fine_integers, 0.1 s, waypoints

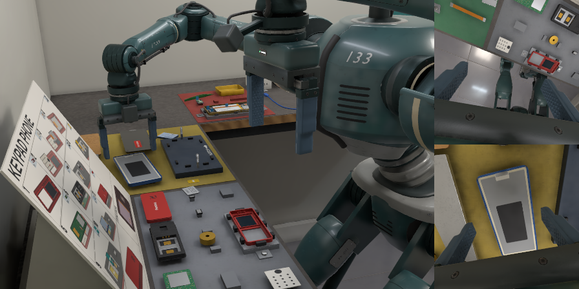R 446 -314 55, -1 1 -100, -100 3 1, 98. L 367 197 248, 0 0 -100, 0 -100 0, 110. Base. Camera 699 734 475, -38 -85 -37, -91 42 -3
44594,-31434,5521,-21882,22531,130,9800,36687,19745,24794,-31415,-13,0,11000,0,0,0

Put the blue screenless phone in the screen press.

44051,-29713,4705,-21692,22601,161,9800,36680,19738,24802,-31419,-13,-1,11000,-33,15,-1
